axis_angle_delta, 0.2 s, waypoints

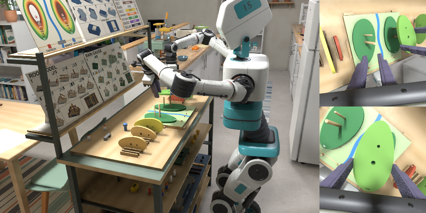R 469 -85 1012, 2 7 -100, 45 -89 -5, 96. L 476 136 1073, -3 -50 -87, -6 -86 50, 26. Base. Camera 8 1482 1574, 30 -88 -38, -95 -31 -4

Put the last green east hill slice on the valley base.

right position: -0.1 -0.7 -0.9; rotation: -0.14 0.08 -0.99 17.7; gripper: 8.6
left position: 0.0 0.0 0.0
base: 0.0 0.0 0.0
